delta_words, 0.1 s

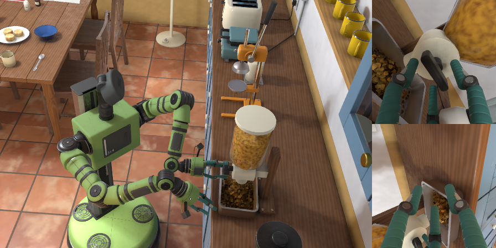R 175 1349 949, 79 60 -9, -58 69 -43, 41. L 243 1330 1138, 100 0 -5, 0 -100 0, 56. Camera 1501, 4 69 73, 100 -6 0

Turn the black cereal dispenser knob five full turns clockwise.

R right 0 L left 5 tipaway 0
